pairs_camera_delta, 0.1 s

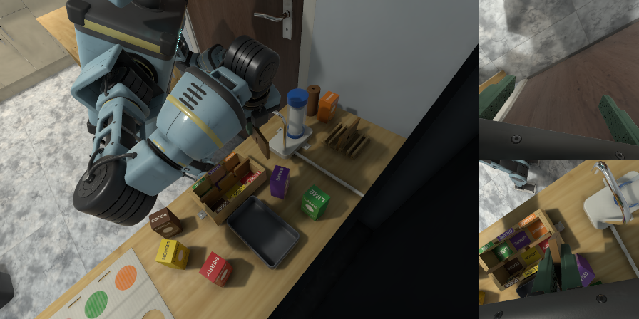R 33 -79 567, 6 39 92, 90 -42 12, 7. L -7 -368 1213, 15 57 81, -3 -81 58, 110. Base. Camera 1399, -15 -57 -81

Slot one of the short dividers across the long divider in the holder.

R: position x=-43 y=+33 z=+27 rotation rx=-1.7 ry=-6.2 rz=-8.0 grip=-7 | L: position x=+0 y=+0 z=+0 | base forward=+0 left=+0 turn_left=+0.0
